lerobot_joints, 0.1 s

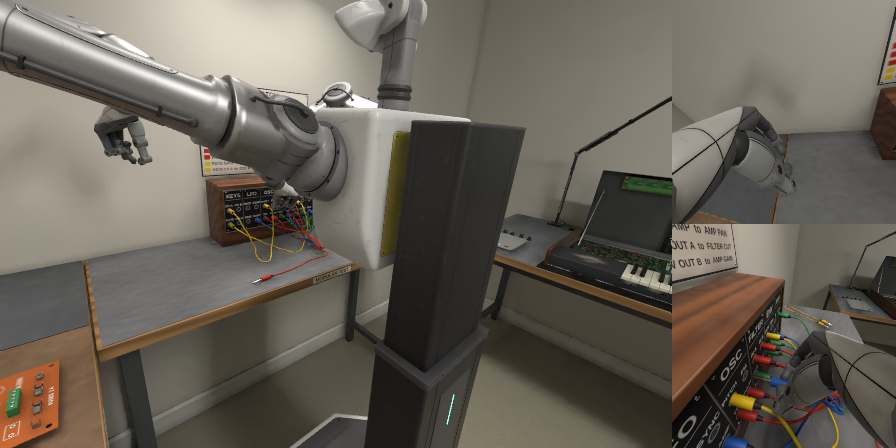R joints 107 25 -112 91 -96 89 9, 607 -81 132, 47 -1 -88, -9 -100 -4, 0, tips 18 39 122, 19 61 123, 7 49 66, -11 47 59. L joints 136 108 -122 123 -98 64 -106, 499 375 336, 12 -23 -97, -89 -47 0, 5, tips 17 -35 122, 18 -66 124, 7 -47 80, -11 -43 71. Torso joints 750. Base. Camera -347 495 451, 70 -64 -32, -65 -75 6
{"right_j1.pos": 107.1, "right_j2.pos": 25.4, "right_j3.pos": -112.4, "right_j4.pos": 91.0, "right_j5.pos": -95.7, "right_j6.pos": 88.6, "right_j7.pos": 9.0, "right_grip.pos": 0, "right_thumb_x.pos": 17.7, "right_thumb_y.pos": 38.8, "right_thumb_z.pos": 122.4, "right_index_x.pos": 18.9, "right_index_y.pos": 61.3, "right_index_z.pos": 123.4, "right_middle_x.pos": 7.3, "right_middle_y.pos": 48.9, "right_middle_z.pos": 66.3, "right_ring_x.pos": -11.2, "right_ring_y.pos": 47.5, "right_ring_z.pos": 59.2, "left_j1.pos": 135.5, "left_j2.pos": 108.4, "left_j3.pos": -122.0, "left_j4.pos": 123.2, "left_j5.pos": -98.2, "left_j6.pos": 64.2, "left_j7.pos": -106.1, "left_grip.pos": 5, "left_thumb_x.pos": 17.2, "left_thumb_y.pos": -35.3, "left_thumb_z.pos": 122.3, "left_index_x.pos": 18.4, "left_index_y.pos": -66.3, "left_index_z.pos": 123.9, "left_middle_x.pos": 7.0, "left_middle_y.pos": -46.5, "left_middle_z.pos": 79.9, "left_ring_x.pos": -10.5, "left_ring_y.pos": -43.1, "left_ring_z.pos": 71.5, "t1.pos": 749.9, "forward.pos": 0.0, "left.pos": 0.0, "turn_left.pos": 0.0}

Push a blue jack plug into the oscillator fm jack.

{"right_j1.pos": 107.1, "right_j2.pos": 25.4, "right_j3.pos": -112.4, "right_j4.pos": 91.0, "right_j5.pos": -95.7, "right_j6.pos": 88.6, "right_j7.pos": 9.0, "right_grip.pos": 0, "right_thumb_x.pos": 18.8, "right_thumb_y.pos": 52.1, "right_thumb_z.pos": 117.2, "right_index_x.pos": 21.0, "right_index_y.pos": 49.0, "right_index_z.pos": 117.1, "right_middle_x.pos": 7.3, "right_middle_y.pos": 49.0, "right_middle_z.pos": 67.5, "right_ring_x.pos": -11.2, "right_ring_y.pos": 46.5, "right_ring_z.pos": 60.2, "left_j1.pos": 135.5, "left_j2.pos": 108.4, "left_j3.pos": -122.0, "left_j4.pos": 123.2, "left_j5.pos": -98.2, "left_j6.pos": 64.2, "left_j7.pos": -106.1, "left_grip.pos": 5, "left_thumb_x.pos": 17.0, "left_thumb_y.pos": -35.5, "left_thumb_z.pos": 122.2, "left_index_x.pos": 18.3, "left_index_y.pos": -65.9, "left_index_z.pos": 123.8, "left_middle_x.pos": 7.0, "left_middle_y.pos": -46.7, "left_middle_z.pos": 79.9, "left_ring_x.pos": -10.6, "left_ring_y.pos": -43.2, "left_ring_z.pos": 71.2, "t1.pos": 749.9, "forward.pos": -0.1, "left.pos": 0.0, "turn_left.pos": 0.0}
